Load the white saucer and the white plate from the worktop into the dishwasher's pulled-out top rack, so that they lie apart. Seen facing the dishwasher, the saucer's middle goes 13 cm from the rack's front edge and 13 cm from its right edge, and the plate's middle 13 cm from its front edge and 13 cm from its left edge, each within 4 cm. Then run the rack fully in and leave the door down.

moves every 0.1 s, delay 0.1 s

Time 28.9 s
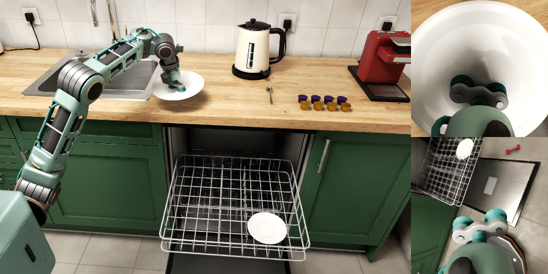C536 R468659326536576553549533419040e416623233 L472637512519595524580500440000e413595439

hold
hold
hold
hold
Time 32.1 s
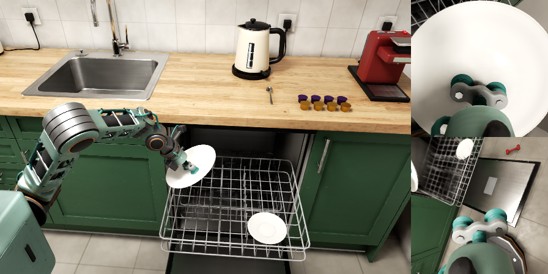C536 R468659326536576553549533419040e416623233 L487687450558581511557470424000e425600391

L501553493499501498500e531526510
L501552493500501498500e531530509
L501548494500501499500e528529509
L500536496500501499500e521524508
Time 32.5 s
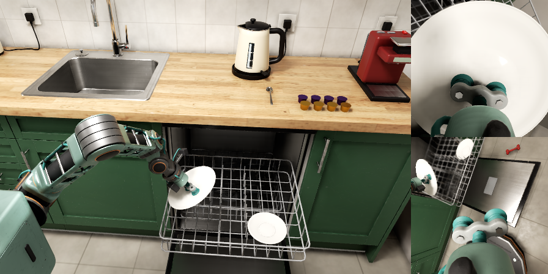C536 R468659326536576553549533419040e416623233 L487710448559580509555468423000e438611396

L500522497e513516505
L499510498500500499500e506508503
Le502503501
hold
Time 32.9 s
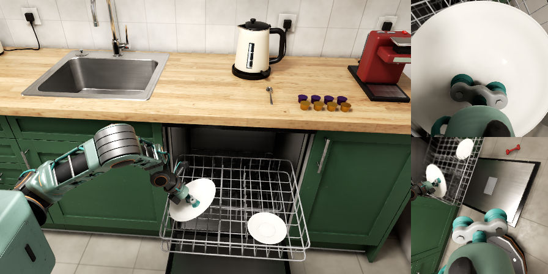C536 R468658326536576553549533419040e416623233 L488721446560580507553467422000e444618399

hold
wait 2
L500498499
hold
L500498500
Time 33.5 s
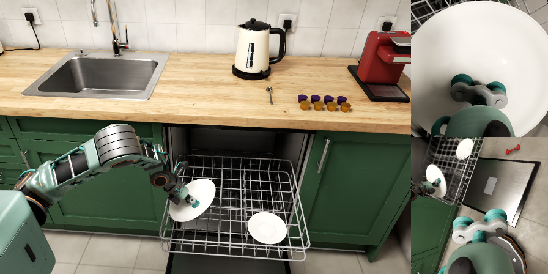C536 R468659326536576553549533419040e416623233 L488721446560580507553467422000e444618398

hold
hold
L499508500500500500500
L499519500500500501500
L499534500501499503500
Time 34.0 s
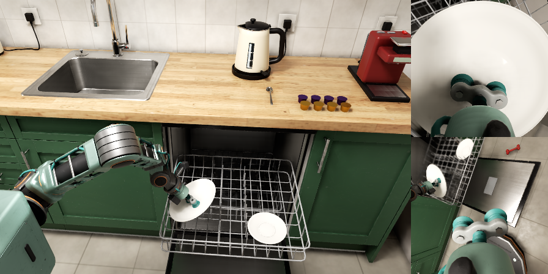C536 R468658326536576553549533419040e416623233 L487722446559580507553467422000e445619399

L498544499501499505500
L497542499501500508500
L497534500501500511500
L498525500501500515500
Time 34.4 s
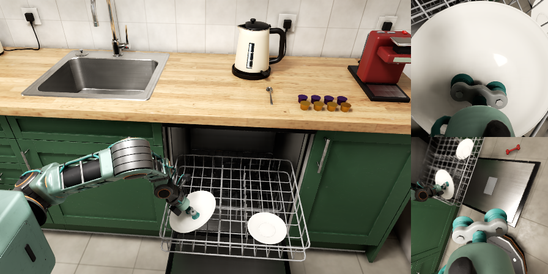C536 R468659326536576553549533419040e416623233 L487739446552585507556472422000e452630400

L498519499502500518500
L499515499502500518500
L500513500502500517500
L500510500502500513500
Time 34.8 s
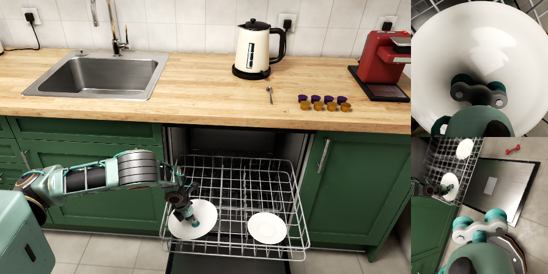C536 R468659326536576553549533419040e416623233 L486748446533594508561486422000e455637397

L500508500501500509530
hold
hold
hold
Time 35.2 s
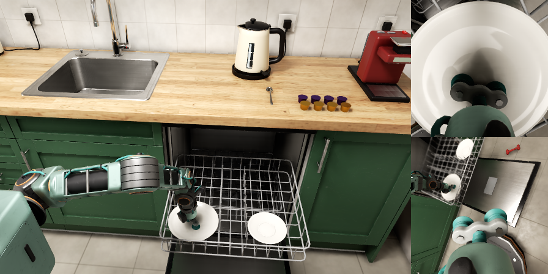C536 R468658326536576553549533419040e416623233 L486751446513599510562500422040e456640397

hold
hold
Le499496505
L499502501e498488516
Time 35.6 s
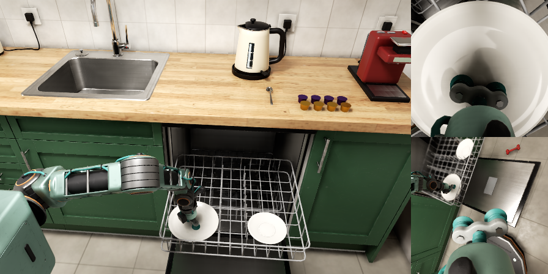C536 R468659326536576553549533419040e416623233 L486752446515598510562499422040e456641397

Le496482527
Le494479532
Le494483534
L500496499501501499500e493484523
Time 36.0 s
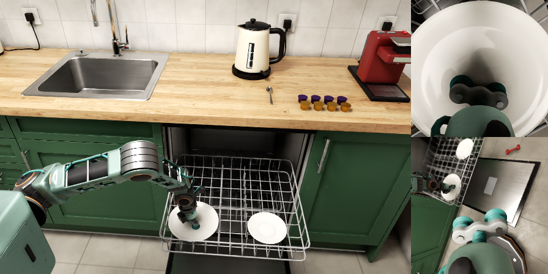C536 R468659326536576553549533419040e416623233 L486752446515598510562498422040e454634406

L500487497502502497500
L501473494504504494500
L501457490506507491500
L503450484508508489500
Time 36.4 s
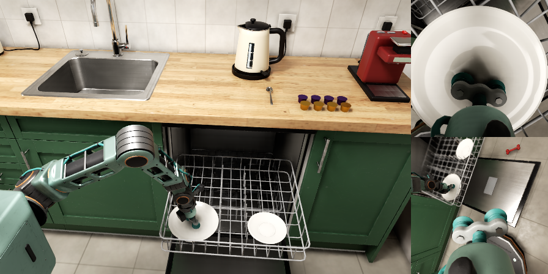C536 R468659327536577553549533419040e416623233 L487746445519597512559498420040e451626409

L507451477508508488500
L512461467507507487500e474476462
L517474457506505487500e478483472
L521486452504503487500e485489483
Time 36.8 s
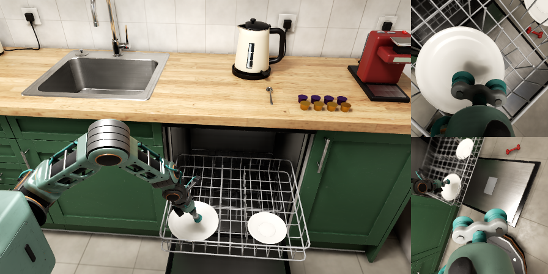C536 R468658326536576553549533419040e416623233 L489728437535592519550498414040e439613394

L523493449503502488500e492495490
L524496448503502488500e498500493
L523496448503502488500e502505493
L521502452502502488500e508512491
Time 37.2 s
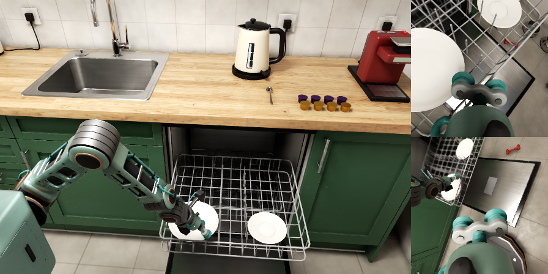C536 R468659326536576553549533419040e416623233 L499721413555581523545494411040e435610389

L519511459502502490500e511521482
L514523472501501493500e514527479
L507532487e517530485
L502533501501501499500e517528493
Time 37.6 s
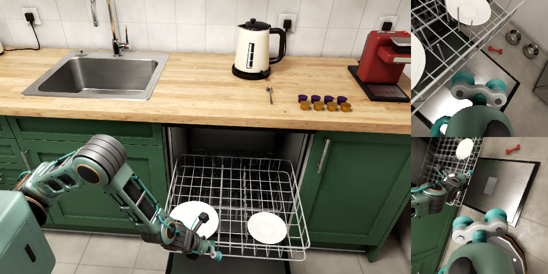C536 R468659326536576553549533419040e416623233 L507726396566572524542491410040e439618382

L500527511503503500500e515523499
L500517517505504501500e511514504
L501507523506504502500
L502501530505501502500
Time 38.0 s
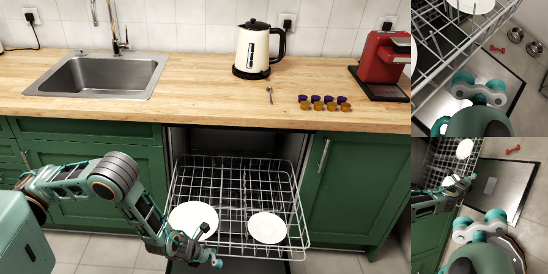C536 R468658326536576553549533419040e416623233 L508737399567570524539494408040e445627381

L502499539504497501500
L503500546502494500500
L503500550501492499500
L503499552501491499500e508502530
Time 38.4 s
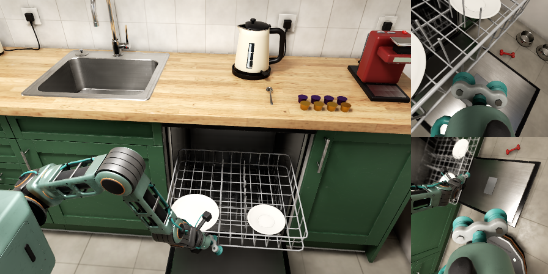C536 R468659326536576553549533419040e416623233 L509737414565570530542500409040e448628388

L503499553501491499500
L503500552500491499500
L503500552500491499500
L503499552501491499500
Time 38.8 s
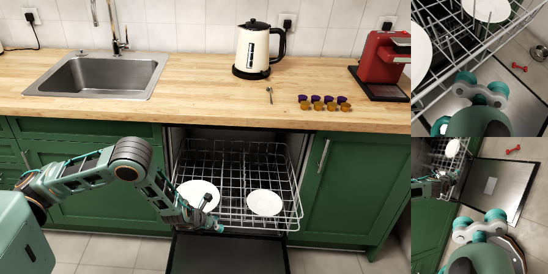C536 R468659326536576553549533419040e416623233 L510737437561569539554501416040e452629400

L503499552501491498500
L504499552501491498500e504507530
L504499551501491499500e503507530
L503499552501491499500e503509528
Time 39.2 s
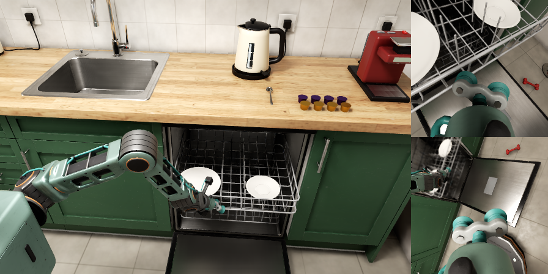C536 R468659326536576553549533419040e416623233 L512737459556567548565500424040e454632412

L503500551501491498500e502511527
L503500551501491498500e502513527
L503499552501491499500e501513526
L503498549501493499500e500513525
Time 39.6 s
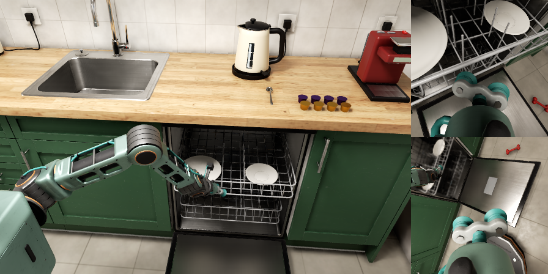C536 R468659326536576553549533419040e416623233 L513738482550566556575500433040e455637425

L503499543501494499500e500513522
L502500533501496499500e500512519
L501500523
L501499516500499499500
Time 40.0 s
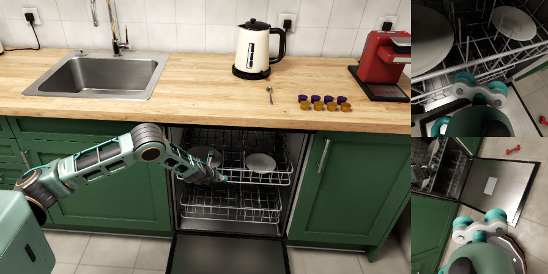C536 R468658327536576553549533419040e416623233 L514738500545565562581500441040e455642434

L501499514500499500500
L501499514
L501500515
L501500515
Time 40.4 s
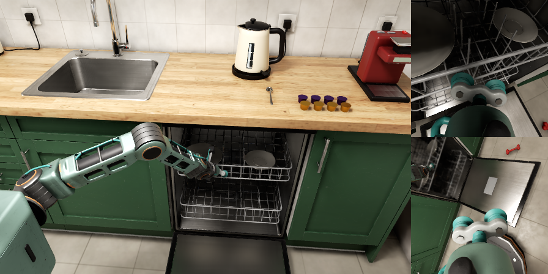C536 R468659326536576553549533419040e416623233 L515737507545564562581500442040e454644438

L501500513
L500499510
hold
hold
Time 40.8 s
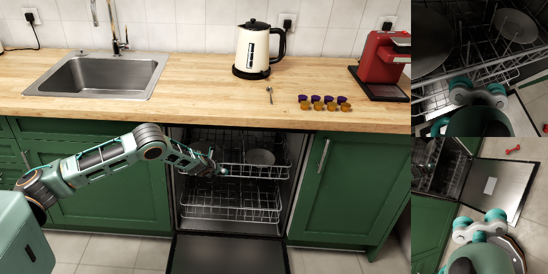C536 R468659326536576553549533419040e415623233 L516738511545565562581500442040e454646440

L497498505
L495496500500502500500
L493494492500503501500
L491490477499506501500
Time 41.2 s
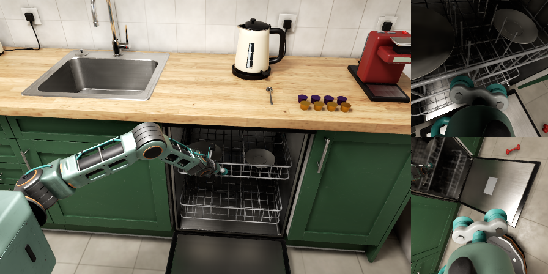C536 R468659327536576553549533419040e416623233 L515737510545564562581500441040e454645440

L491487462499508501500e494470484
L490484453498509502500
L489484450498510502500
L488485450498510502500
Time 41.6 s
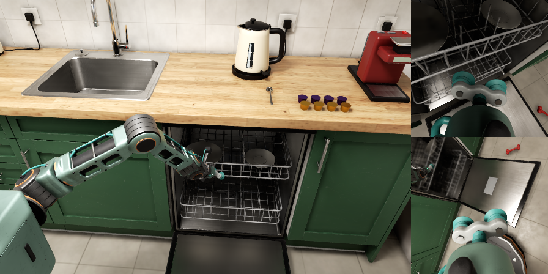C536 R468659326536576553549533419040e416623233 L510731494550567555574500432040e451634434

L488485451498509502500e488471477
L488485452498509502500e486472480
L489486456498509502500
L491490468498506502500
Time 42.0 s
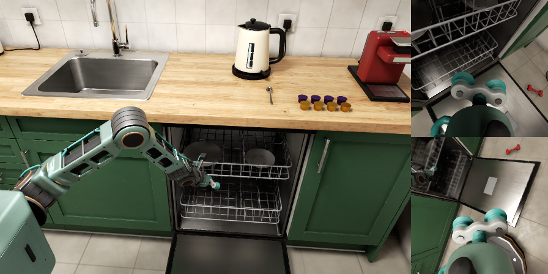C536 R468659326536576553549533419040e416623233 L505725473556569546564500423040e447622424

L494494479499504501500
L498497490
hold
hold
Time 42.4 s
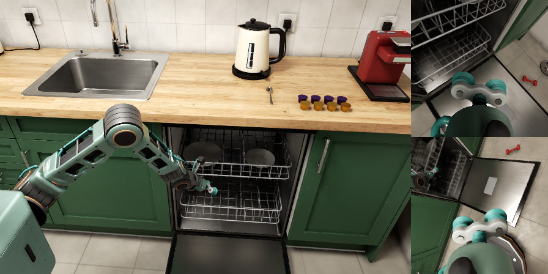C536 R468659326536576553549533419040e416623233 L503722466557570542559500420040e444616419

hold
hold
hold
hold
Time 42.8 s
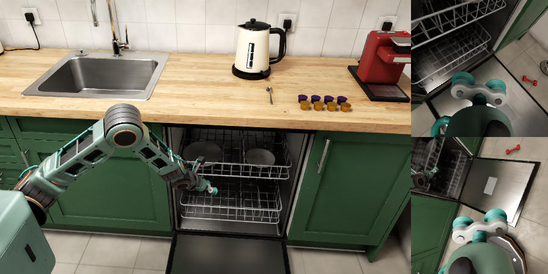C536 R468659326536576553549533419040e416623233 L503722466557570542559500420040e444616419

hold
hold
hold
hold
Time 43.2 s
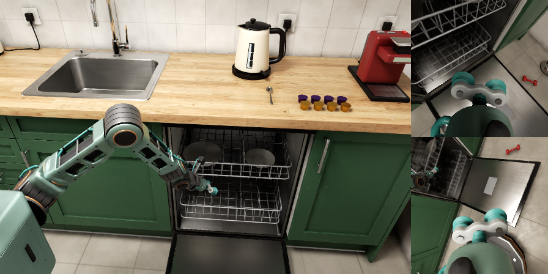C536 R468659326536576553549533419040e416623233 L503722466557570542559500420040e444616419

done
